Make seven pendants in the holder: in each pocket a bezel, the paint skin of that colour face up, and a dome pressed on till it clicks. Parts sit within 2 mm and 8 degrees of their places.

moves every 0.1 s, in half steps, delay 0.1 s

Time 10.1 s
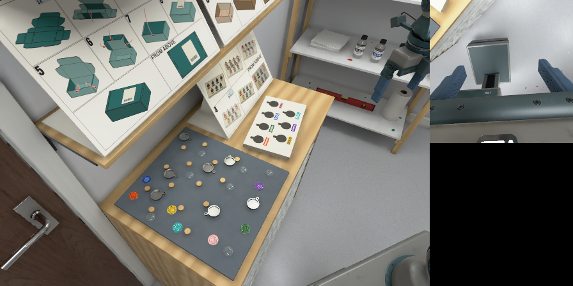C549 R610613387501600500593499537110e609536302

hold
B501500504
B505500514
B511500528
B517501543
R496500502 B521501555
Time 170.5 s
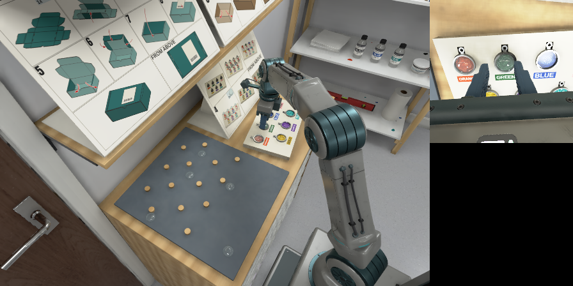C549 R536676424499600500537500593037e554598340

R451492405
R449494400
R448498398
R446500397497500499500
R446504397
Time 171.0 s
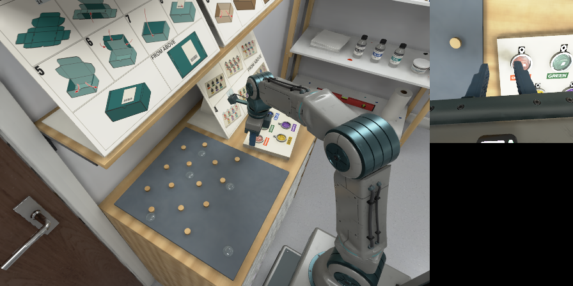C549 R524675401499600501537500593037e559591324

R446508399
R449512400
R451514404
R457514414
R463514427
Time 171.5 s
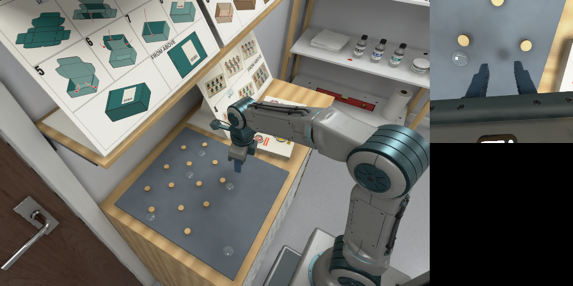C549 R509677373500600500537500593037e566588313

R472512444
R480508463
R488506477
R493502488
hold
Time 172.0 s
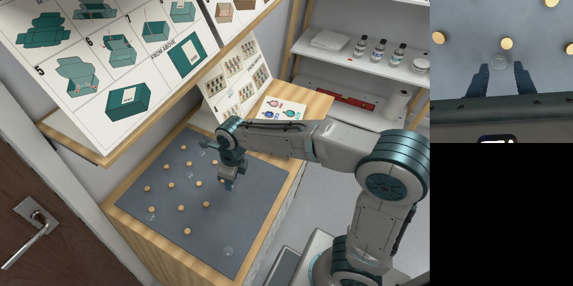C549 R504680363500600500537500593037e566587311

R500500500
hold
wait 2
R499510503501500497500
R499520503
R498522501
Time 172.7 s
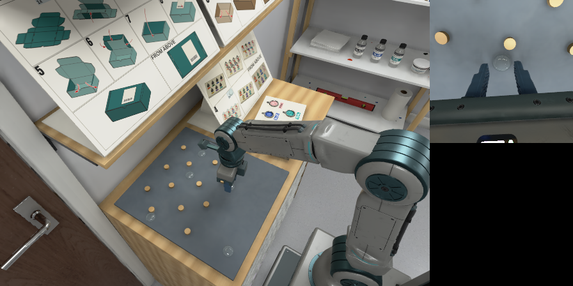C549 R503681362500600500537500593037e565588312

R500514500
R500508500
R500504500500498500500
hold
R500500500500500500486
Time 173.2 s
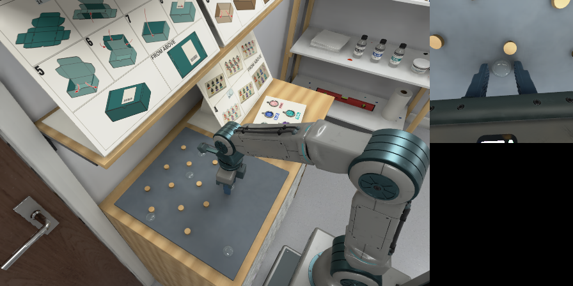C549 R503684362501600500537500593037e564588312

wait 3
R500500500500500500495
hold
hold
R500484500
R502470504
R512470523
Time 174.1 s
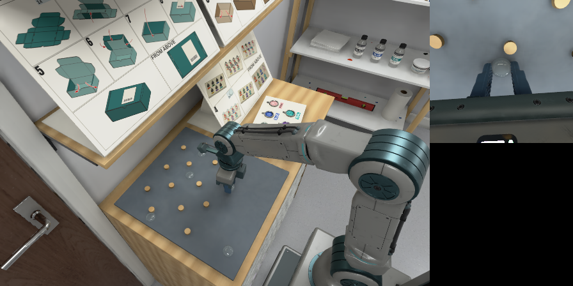C549 R503683362501600500537500593028e564588312

R524482546500500500490
R537488571
R544486588
R548486599
R552486604
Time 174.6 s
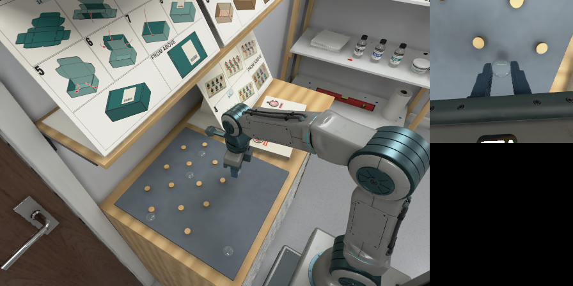C549 R510678375501600500537500593027e564588315

R552486604e472510536
R552488604e470514541
R550490603e468518548
R552492604
R552494604501500502500
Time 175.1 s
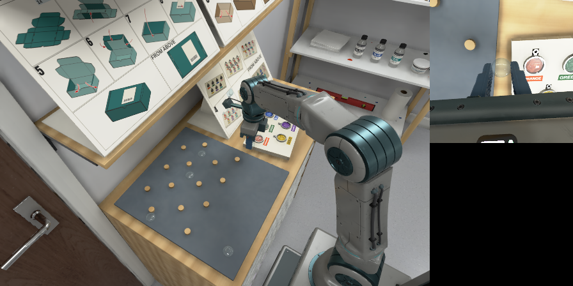C549 R523674401501600500537500593027e558591325

R552498604
R552500604
R551502600
R547506591
R540508579
